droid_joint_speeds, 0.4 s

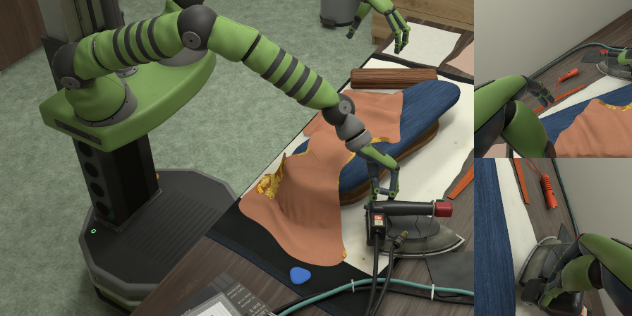R joints -24 68 -17 65 -59 23 28, 857 -83 89, 18 -45 -87, 90 44 -4, 8, tips 17 23 147, 15 57 144, 7 34 76. L joints -11 19 -5 100 -39 29 28, 680 242 319, 0 0 -100, -100 0 0, 118, tips 15 27 141, 23 -110 144, 6 -110 144. Torso joints 474. Camera 1258 -1118 1199, -47 59 -66, 82 57 -7

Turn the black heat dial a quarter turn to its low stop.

[0.33, -0.18, 0.40, 0.22, -0.13, -0.37, -0.72, 1.00, 0.000, 0.000, 0.000, 0.000, 0.000, 0.000, -0.002, 0.000, 0.003, 0.00, 0.00, 0.00, 0.00, 0.00, 0.00, 0.00, 0.00, 0.000, 0.000, 0.000, 0.000, 0.000, 0.000, 0.000, 0.000, 0.000, 0.000]
